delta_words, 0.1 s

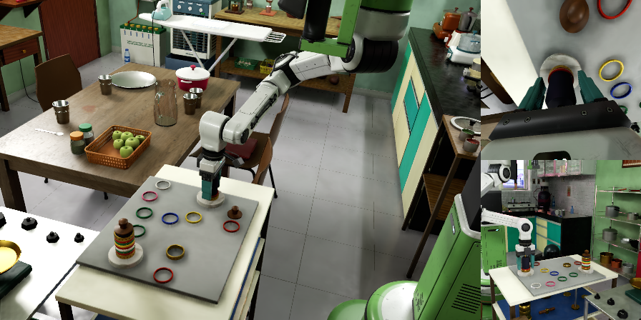R -28 763 1071, 0 100 0, -31 0 -95, 64. Base. Camera 817, 4 52 85, 100 -8 0

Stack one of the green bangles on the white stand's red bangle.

R right 0 tipaway 0 open 4 B500500500
